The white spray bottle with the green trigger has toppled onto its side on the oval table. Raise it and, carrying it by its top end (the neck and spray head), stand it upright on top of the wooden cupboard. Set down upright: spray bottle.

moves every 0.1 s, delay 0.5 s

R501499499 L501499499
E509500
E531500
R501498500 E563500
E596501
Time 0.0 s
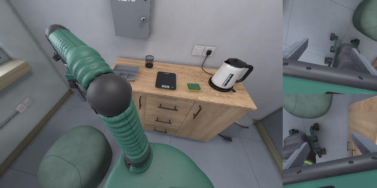C548 R427607344500600500506500600110e480547287 L391610161500600500506500600110e468548175 E414548

E622501
E638501
E641501
E631501
E609500
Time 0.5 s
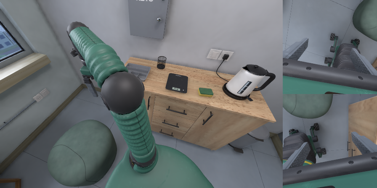C548 R447607354500600500523500597110e490547289 L382610180500600500523500597110e460548181 E424548

E577500
hold
hold
hold
hold
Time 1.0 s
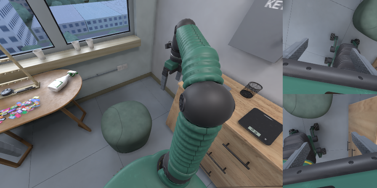C549 R544607355500600500582500558110e532547279 L379610269500600500582500558110e437548218 E465549

hold
hold
hold
B500502501
B500510503
B500522507
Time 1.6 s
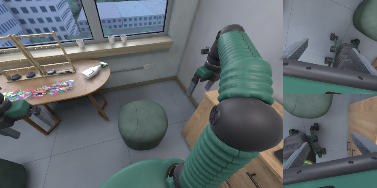C549 R569607343500600500592500540110e542547270 L389610292500600500592500540110e437548230 E477549

B500534511
L493501496 B499545514
B499554516
B499559518
B499561520
B499560520
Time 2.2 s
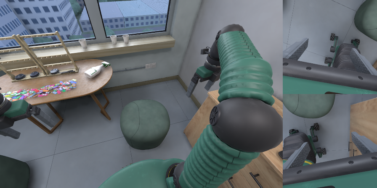C549 R567607343499600499592501540110e540547269 L388609292499600499592501540110e435548230 E477549

B499557518
B499552516
B500544514
B500533511
B500521507
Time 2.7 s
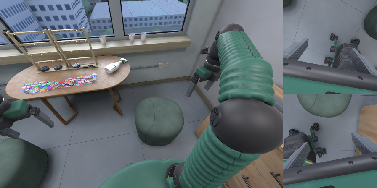C549 R568606343500600500592500540110e545547271 L389610292500600500592500540110e439548232 E477549

hold
B504501500
B511499500
B519500499
B526501499
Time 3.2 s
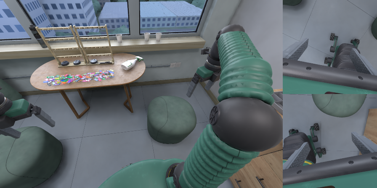C549 R570606344501600500592499540110e546547272 L391611293501600500592499540110e440548232 E477549

B533502499
B540501499
B547500499
B552500499
B557500499
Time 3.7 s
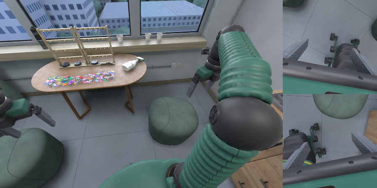C549 R569607344500600500592500540110e541547270 L389610293500600500592500540110e436548229 E477549

B561501498
B565501498
B567501499
B569501499
B569501498
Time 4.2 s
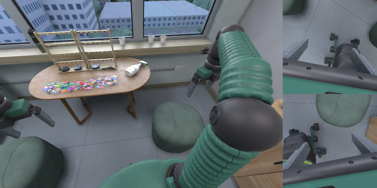C549 R569607343500600500592500540110e543547268 L389610293500600500592500540110e438548228 E477549

B569501498
B568501498
B566501499
B564501499
B560501498
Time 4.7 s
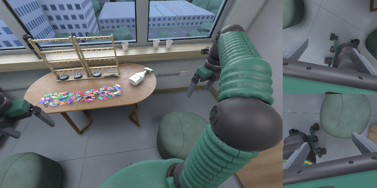C549 R569607343500600500592500540110e543547267 L389610293500600500592500540110e438548227 E477549

B555501499
B550501499
B545500499
B538500499
B531500499
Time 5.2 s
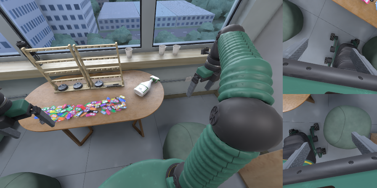C549 R569607343500600500592500540110e543547267 L389610292500600500592500540110e438548227 E477549

B524501499
B516501500
B508500500
hold
hold
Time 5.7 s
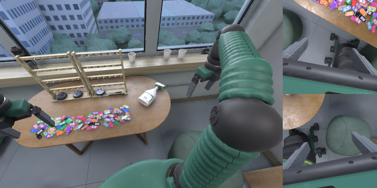C549 R569607343500600499592500540110e543547268 L390610292500600500592500540110e438548228 E477549

hold
hold
hold
hold
hold
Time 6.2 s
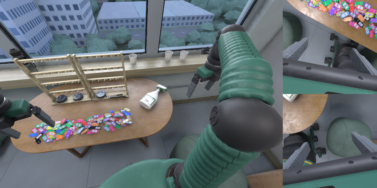C549 R569607343500600500592500540110e542547270 L390610292500600500592500540110e437548230 E477549

R487507514503507500489
R473515530505514499478
R467519538506517499500
R467519539506517499488
R468519537507517500500
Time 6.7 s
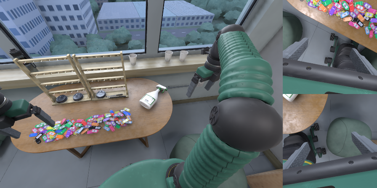C549 R569607343500600500592500540110e542547270 L389610292500600500592500540110e437548230 E477549

R469519537507517500489
R470521537507518499500
R470522538507518499489
R470522538508517499500
R471523537508517499490
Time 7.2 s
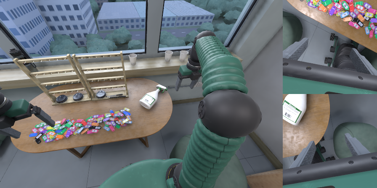C549 R555616359503600507599496515077e539548276 L389610292500600500592500540110e437548230 E477549

R473524536508517499500
R475526536507517500500
R476528536507517500500
R478530536508517499500
R482532533508517499500
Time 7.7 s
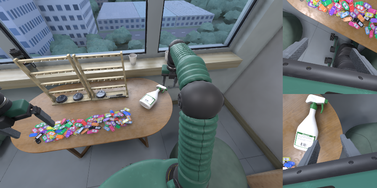C549 R539628379508598517598495483048e531553288 L389610292500600500592500540110e437548230 E477549

R487533529507515500500
R493533524505511500500
R498530518503507500500
R501518510502503500500
hold
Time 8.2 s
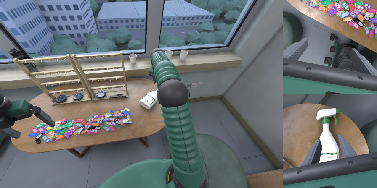C549 R526643398516596524588497453044e520565302 L390610292500600500592500540110e437548230 E477549

hold
hold
hold
hold
hold
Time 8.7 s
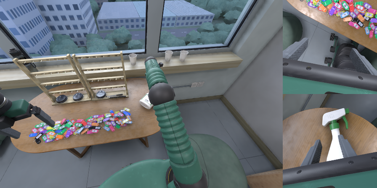C549 R524658407521594526580499440044e515578312 L390610292500600500592500540110e437548230 E477549

R500497498
hold
hold
hold
R511515502
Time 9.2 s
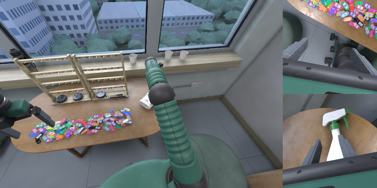C549 R524657407520594527580500440044e515577312 L390610292500600500592500540110e437548230 E477549

R520532504501501500500
R521541506
R517540508
R511532507
R507521505
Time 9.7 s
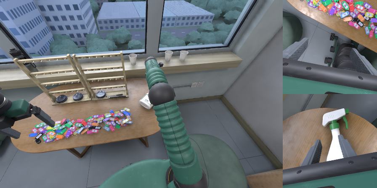C549 R524658407520594527580500440044e515577312 L390610292500600500592500540110e437548230 E477549

R503510503
R502504501
hold
R500499499
hold
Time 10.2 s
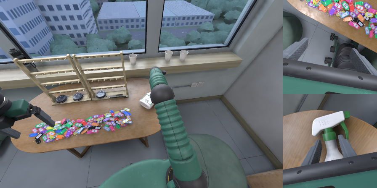C549 R532677411521594527580500440044e517585318 L390610292500600500592500540110e437548230 E477549

R500499499500500500460
R500499499500500500460
R500498499500500500460
R500498499500500500490
R500498499500500500490
R500498499500500500490
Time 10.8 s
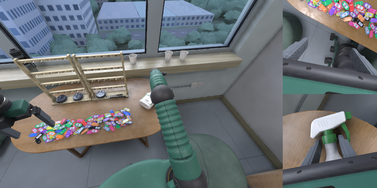C549 R533680412521594528580500440044e518587320 L390610292500600500592500540110e437548230 E477549

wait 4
R500485499504500497500
R500471500508499494500
R496462504510497493500
R492461506510494493500
R491462507510493493500
R491464506510492493500
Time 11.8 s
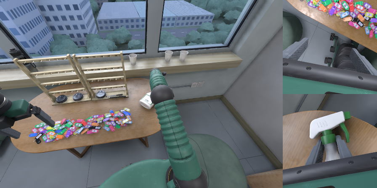C549 R533680412521594527580500440032e518587320 L390610292500600500592500540110e437548230 E477549

R493464504511492493500
R496464502511492494500
R499464500511491495500
R502465499510491495500
R504465497510492495500
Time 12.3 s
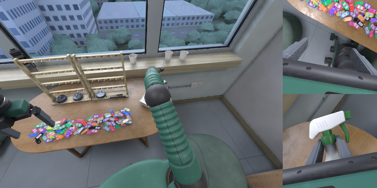C549 R531664414528585545584500446033e511578310 L390610292500600500592500540110e437548230 E477549

R506464496511492496500
R508464496511492496500
R511464497511492496500
R512460501511491497500
R512455506511489498500
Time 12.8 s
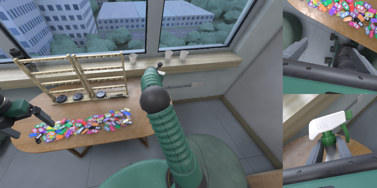C549 R529646416528571565592500460033e507568299 L390610292500600500592500540110e437548230 E477549

R510451508511488498500
R510448510512488499500
R508447511512487499500
R507447510513487499500
R505449507513488500500
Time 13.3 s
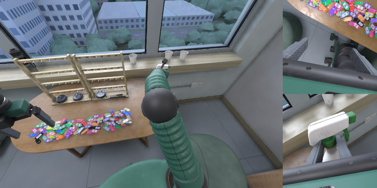C549 R533628416521554582597500475033e510560288 L390610292500600500592500540110e437548230 E477549

R502455503511490500500
R500471500507494500500
R499486498
hold
hold
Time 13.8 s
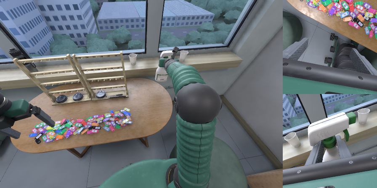C549 R538604422502536593600500498032e530552284 L390610292500600500592500540110e437548229 E477549

hold
hold
R499496498501500500500
R499495497
hold
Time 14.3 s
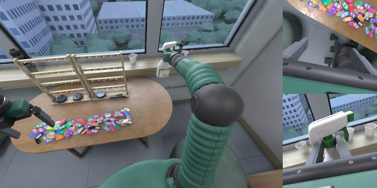C549 R538593423493527596600500507032e537551282 L389610292500600500592500540110e437548230 E477549

hold
hold
R500495498
hold
R500495498502500500500 B498501499
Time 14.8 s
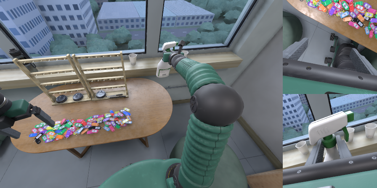C549 R538593423493526596600500507032e537551282 L389610292500600500592500540110e437548229 E477549

B491503495
B480507489
B470510484
R500491492501500500500 B461514479
B454517475
B448519471
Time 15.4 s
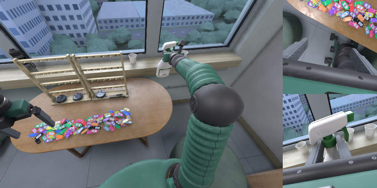C549 R538593423493525596600500507032e536551282 L390610292500600499592500540110e437548229 E477549

B443520468
B440522467
B439522467
R498495497 B440522467
B443521469
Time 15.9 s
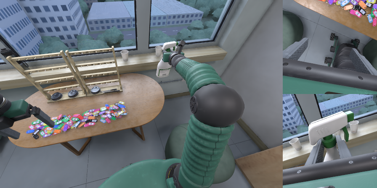C549 R538593422493526596600500507032e535550285 L389610292500600500592500540110e436548231 E477549

B448519471
B453516474
B461514478
B470511483
B479507489
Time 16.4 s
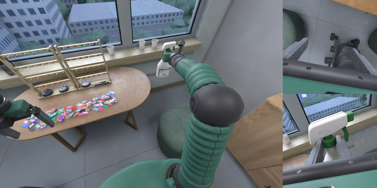C549 R538592423493526596600500507032e535551286 L389610292500600500592500540110e436548232 E477549

B489503495
B497498497
B500491493
B500483486
B499475479
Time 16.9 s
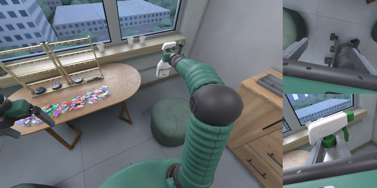C549 R538592423493526596600500507032e536551285 L389610293500600500592500540110e436548232 E477549

B498467473
B497459467
B497453461
B496447456
B495442452
